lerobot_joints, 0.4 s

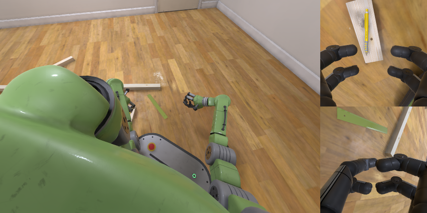R joints -13 12 33 48 82 -101 -37, 544 106 195, -4 78 -63, 20 62 76, 0, tips 0 0 146, 18 11 108, -18 11 108, -18 -11 108. L joints 52 -34 62 82 55 -142 104, 276 446 181, 0 0 -100, 18 -98 0, 46, tips 18 31 131, 18 -31 131, -18 -31 131, -18 31 131. Torso joints 48. Camera 87 36 878, 42 26 -87, 53 -85 0
{"right_j1.pos": -12.9, "right_j2.pos": 12.0, "right_j3.pos": 32.5, "right_j4.pos": 48.2, "right_j5.pos": 81.6, "right_j6.pos": -101.0, "right_j7.pos": -37.2, "right_grip.pos": 0, "right_thumb_x.pos": 0.3, "right_thumb_y.pos": -0.1, "right_thumb_z.pos": 146.5, "right_index_x.pos": 18.4, "right_index_y.pos": 11.3, "right_index_z.pos": 108.3, "right_middle_x.pos": -18.4, "right_middle_y.pos": 10.9, "right_middle_z.pos": 108.2, "right_ring_x.pos": -18.4, "right_ring_y.pos": -11.0, "right_ring_z.pos": 108.2, "left_j1.pos": 51.8, "left_j2.pos": -33.9, "left_j3.pos": 61.8, "left_j4.pos": 82.1, "left_j5.pos": 55.3, "left_j6.pos": -141.7, "left_j7.pos": 104.1, "left_grip.pos": 36, "left_thumb_x.pos": 18.4, "left_thumb_y.pos": 31.2, "left_thumb_z.pos": 130.5, "left_index_x.pos": 18.4, "left_index_y.pos": -30.9, "left_index_z.pos": 130.6, "left_middle_x.pos": -18.4, "left_middle_y.pos": -30.8, "left_middle_z.pos": 130.7, "left_ring_x.pos": -18.4, "left_ring_y.pos": 30.7, "left_ring_z.pos": 130.7, "t1.pos": 48.3}

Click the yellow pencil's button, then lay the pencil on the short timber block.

{"done": true}
